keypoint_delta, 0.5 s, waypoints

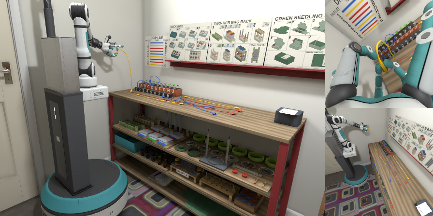R -387 23 1855, 79 34 51, -24 94 -26, 22, tips 0 -19 132, 113 -36 129, 12 15 133, -12 15 133, -113 -37 129. Base. Camera 1173, 1 27 96, 100 -2 0

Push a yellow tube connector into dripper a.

R491508487499501498509474507t500500500i501500500m486497492r515500495l500500500 B500500500
